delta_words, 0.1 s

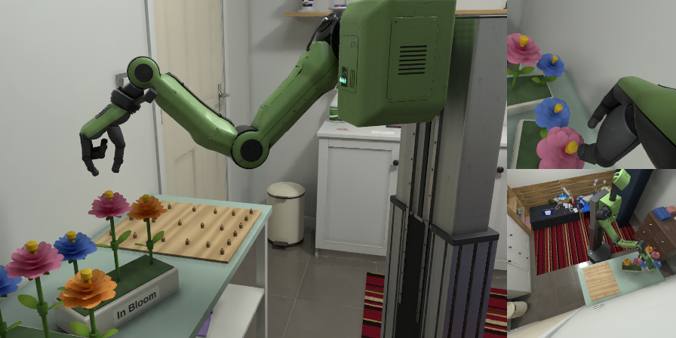R -323 295 942, 2 100 3, -93 3 -38, 14, tips 15 27 124, 15 68 126, 6 44 74, -10 40 66. Base. Camera 643, 0 30 95, 100 1 0

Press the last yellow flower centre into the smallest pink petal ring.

R left 1 up 32 tipaway 0 open 1t500500500i500500500m500500500r500500500 B500500500
